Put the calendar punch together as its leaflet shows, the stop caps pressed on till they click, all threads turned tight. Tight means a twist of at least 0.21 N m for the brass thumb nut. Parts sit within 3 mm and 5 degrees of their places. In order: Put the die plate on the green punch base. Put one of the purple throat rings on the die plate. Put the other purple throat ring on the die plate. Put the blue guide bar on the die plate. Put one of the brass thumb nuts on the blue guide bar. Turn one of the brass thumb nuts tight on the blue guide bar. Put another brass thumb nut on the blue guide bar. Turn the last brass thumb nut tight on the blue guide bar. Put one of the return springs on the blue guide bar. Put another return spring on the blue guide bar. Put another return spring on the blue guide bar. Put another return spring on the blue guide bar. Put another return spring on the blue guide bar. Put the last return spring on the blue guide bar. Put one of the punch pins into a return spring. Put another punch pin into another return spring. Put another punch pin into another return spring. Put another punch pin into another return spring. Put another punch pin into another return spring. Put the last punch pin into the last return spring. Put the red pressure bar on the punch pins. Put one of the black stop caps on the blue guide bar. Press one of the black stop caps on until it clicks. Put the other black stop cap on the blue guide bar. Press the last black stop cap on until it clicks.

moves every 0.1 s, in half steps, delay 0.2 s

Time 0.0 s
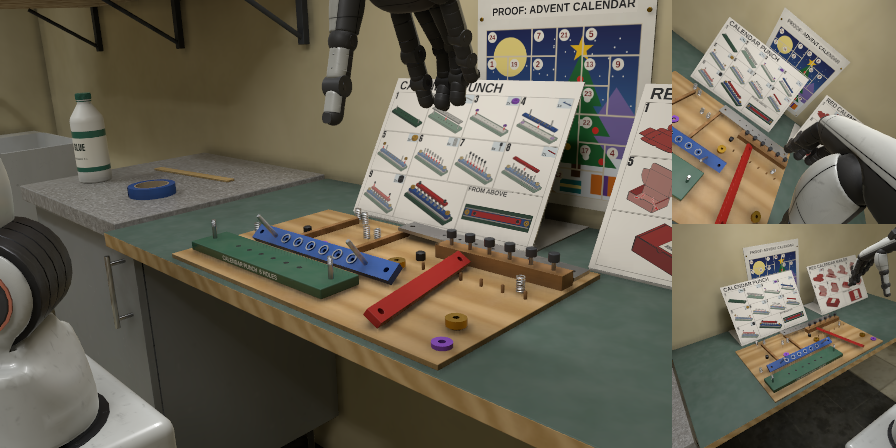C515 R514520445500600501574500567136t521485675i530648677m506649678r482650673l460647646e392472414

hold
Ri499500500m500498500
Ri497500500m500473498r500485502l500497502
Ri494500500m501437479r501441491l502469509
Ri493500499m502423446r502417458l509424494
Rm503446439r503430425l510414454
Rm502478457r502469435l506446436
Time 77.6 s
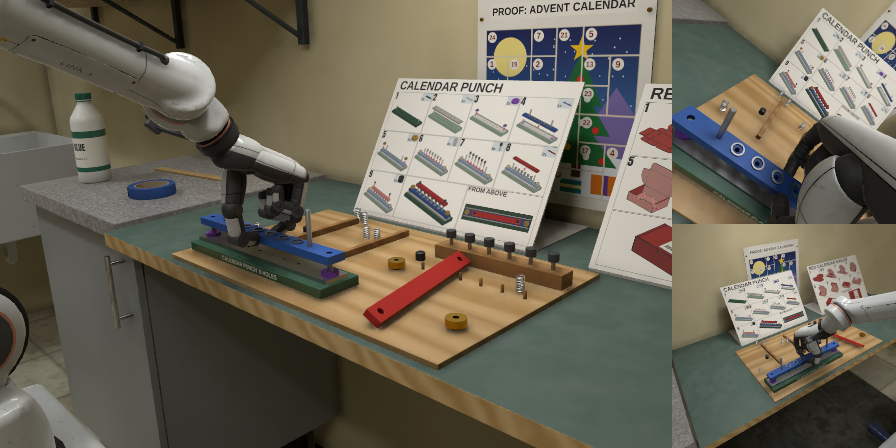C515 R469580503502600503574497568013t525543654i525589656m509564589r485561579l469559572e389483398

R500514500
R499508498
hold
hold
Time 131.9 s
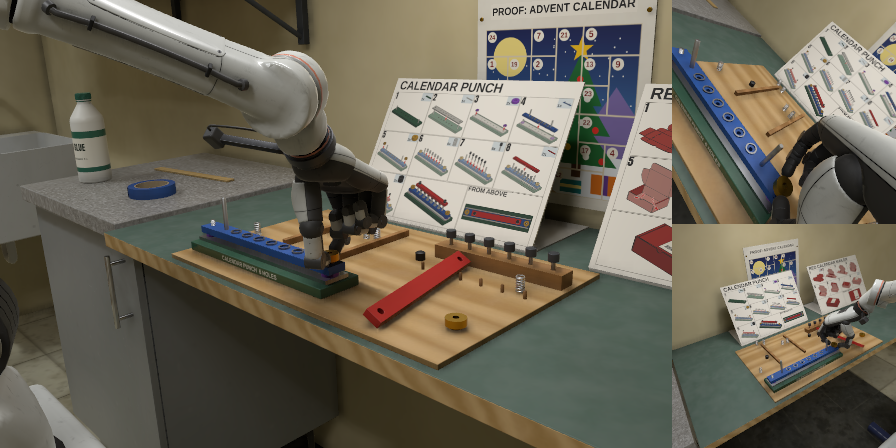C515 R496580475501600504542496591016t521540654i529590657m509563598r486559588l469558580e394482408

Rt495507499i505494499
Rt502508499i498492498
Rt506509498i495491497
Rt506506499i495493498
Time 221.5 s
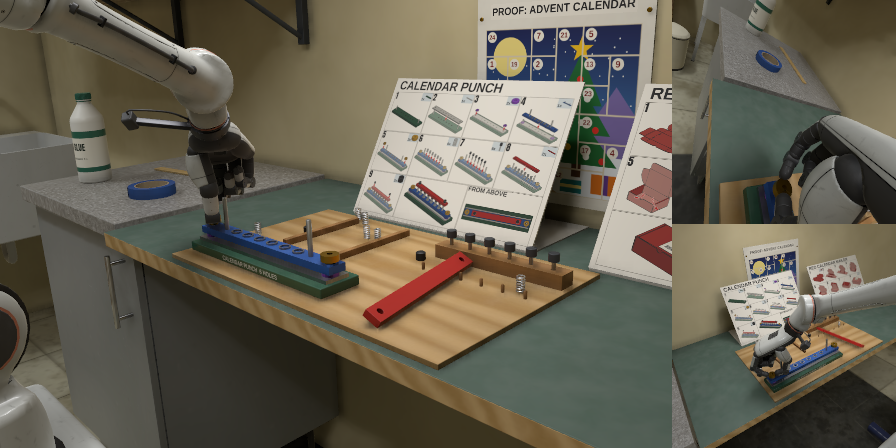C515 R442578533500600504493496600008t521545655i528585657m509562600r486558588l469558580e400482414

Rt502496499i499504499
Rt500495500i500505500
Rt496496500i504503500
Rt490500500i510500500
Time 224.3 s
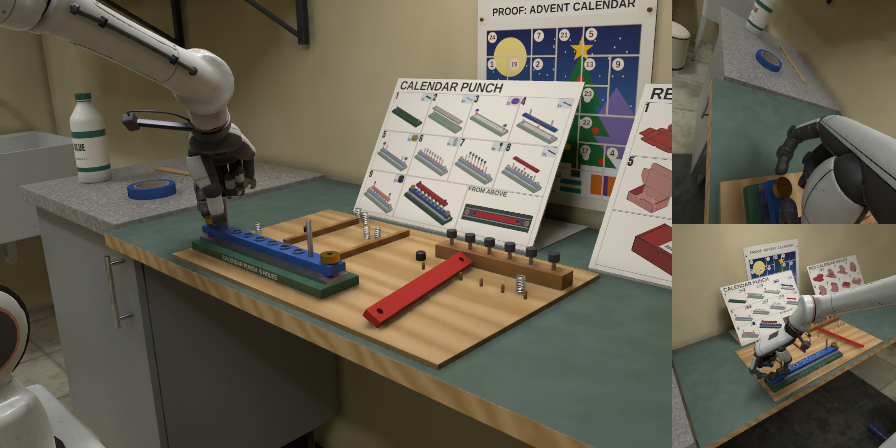C515 R442578533499600504494496600009t511544655i541585656m509562600r486558588l469558580e400482414

Rt504511498i494491498
Rt505507499i496495499
Ri496495498
Rt506505497i495496497
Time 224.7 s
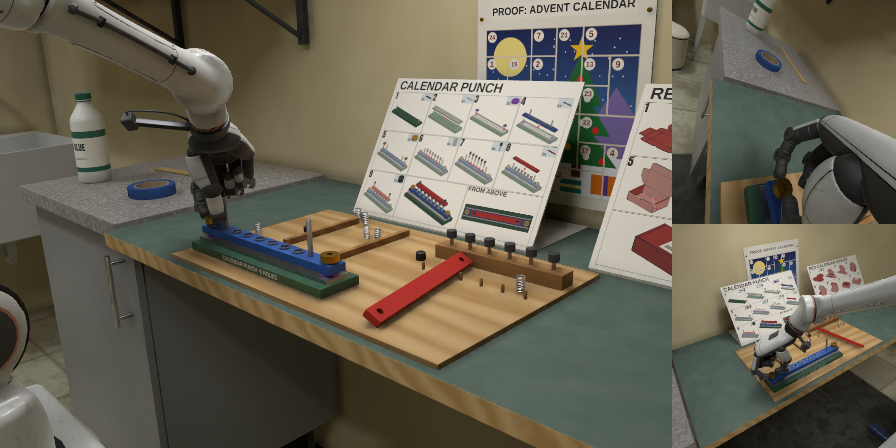C515 R442578533500600504494496600002t512548655i538580656m509562600r486558588l469558580e400482414

Rt507505497i494496497
Rt509505496i494496496
Rt509505496i494495496
Rt509506497i495495497
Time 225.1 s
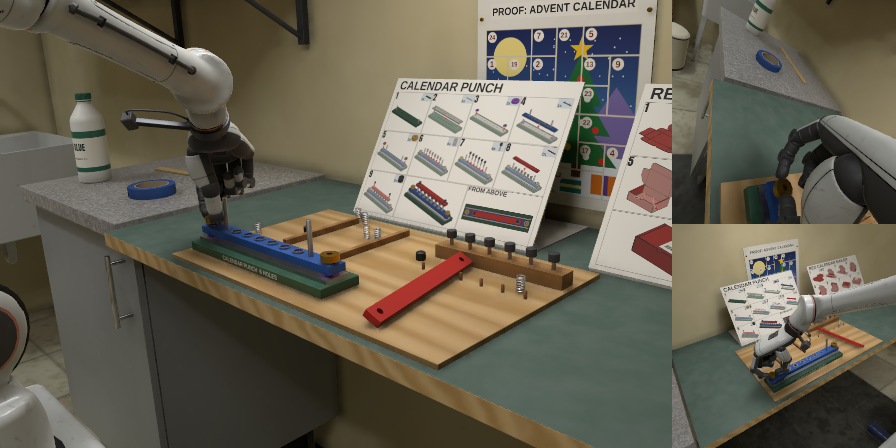C515 R442578533500600504493496600005t516546655i534583657m509562600r486558588l469558580e400482414

Ri496494497
Rt506507497
Rt502498500i498502500
Rt501495500i499505500
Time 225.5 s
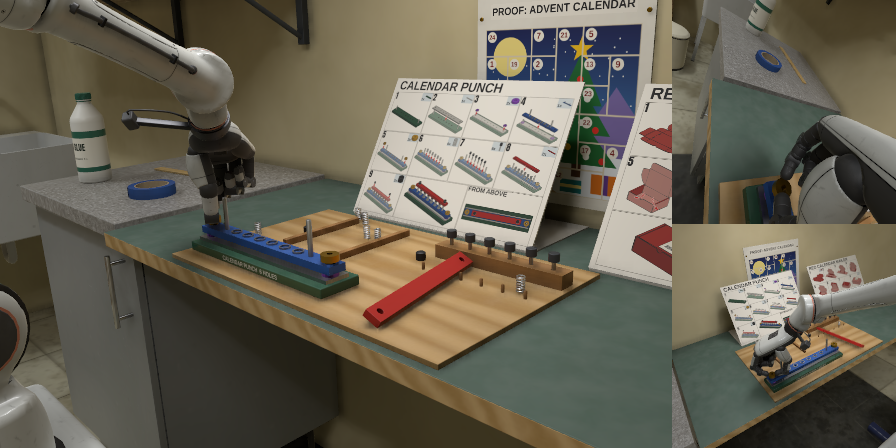C515 R443578533500600504493496600008t523544655i526585656m509562600r486558588l469558580e400482414

Ri500505500
Rt495497500i505503500
Rt489501500i510498500
Rt485505500i513495500
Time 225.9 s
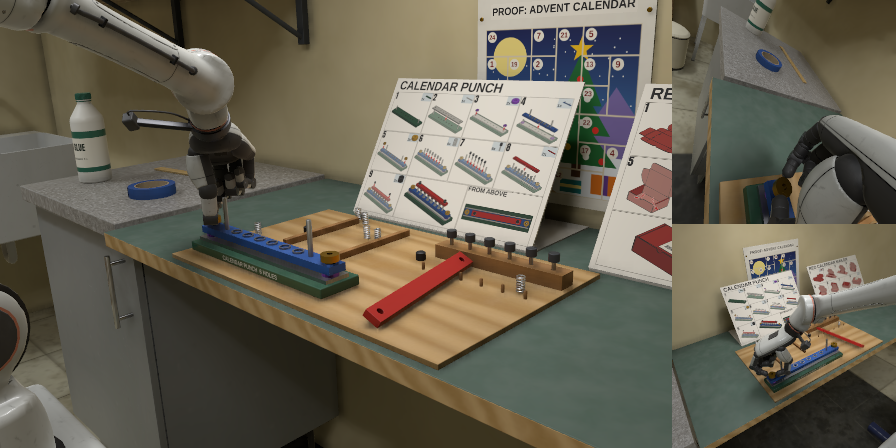C515 R443578533500600504493496600015t523540655i527590656m509562600r486558588l469558580e400482414

Rt489507500i510494500
Rt496507499i504494499
Rt501509498i498492498
Rt504510497i495491497
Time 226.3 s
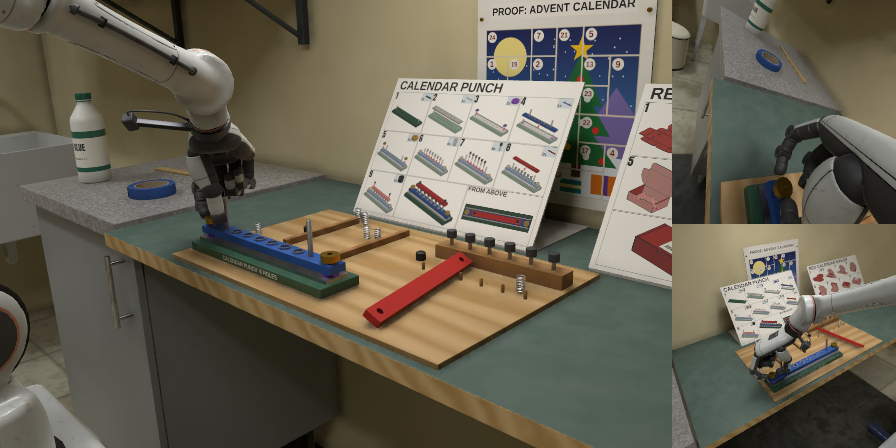C515 R442578533499600504494496600008t510544655i540585656m509562600r486558588l469558580e400482414

Rt505507498
Rt505506498i496495498
Rt506506498i495496498
Rt507505497i494496497
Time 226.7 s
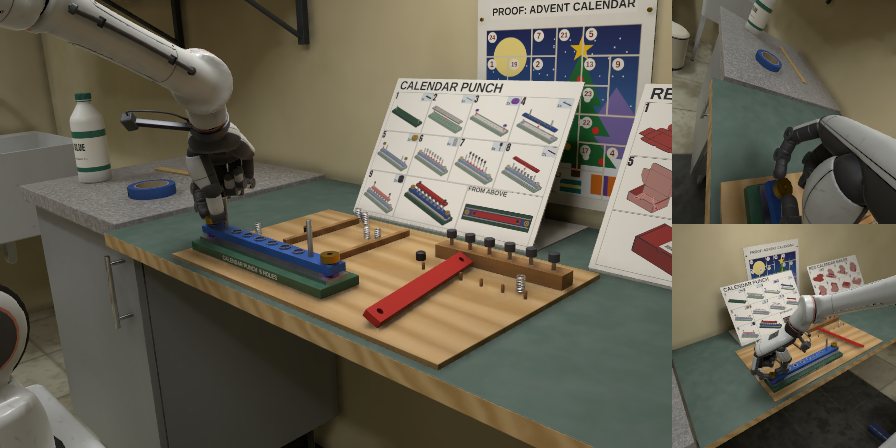C515 R442578533500600504494496600002t512548655i538580656m509562600r486558588l469558580e400482414

Rt508505497i494496497
Rt508505497i494495497
Rt508506497i494495497
Rt508506497i495494497
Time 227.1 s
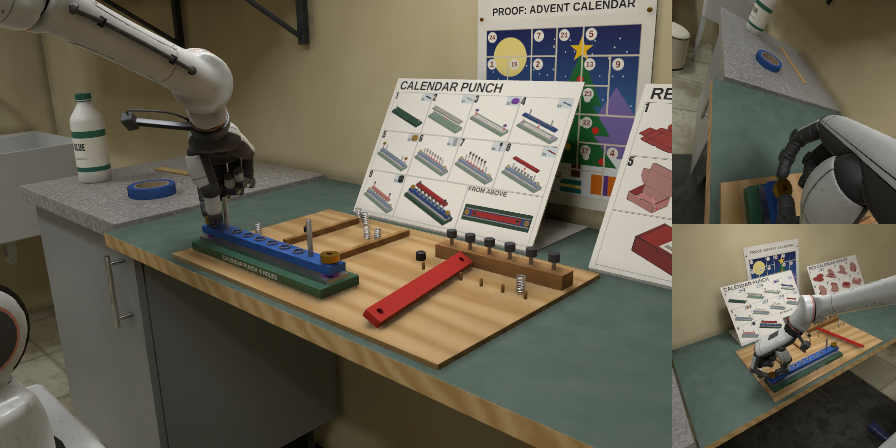C515 R442578533500600504493496600006t518546655i532584657m509562600r486558588l469558580e400482414

Ri497494497
Rt503499499i498501499
Rt501497499i499503499
R501502497t500495499i499504499
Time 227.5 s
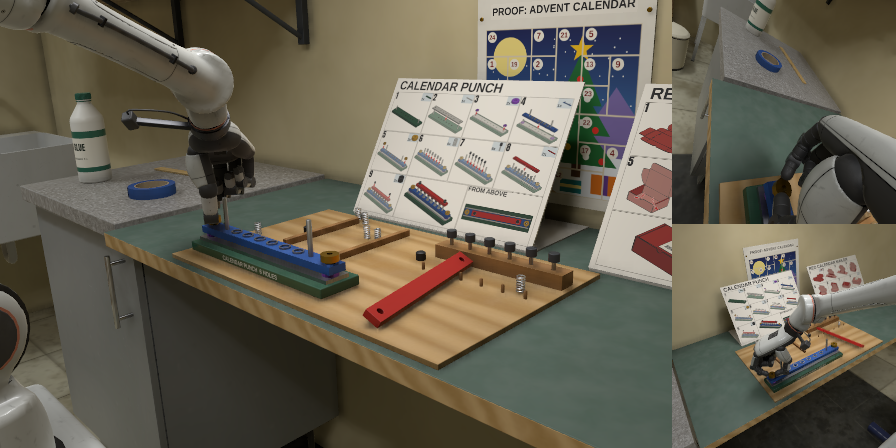C515 R442578533500600504493496600009t523544655i526585657m509562600r486558588l469558580e400482414

Rt497496500i503503500
Rt491499500i508500500
Rt487504500i513497500
Rt487506500i512494500
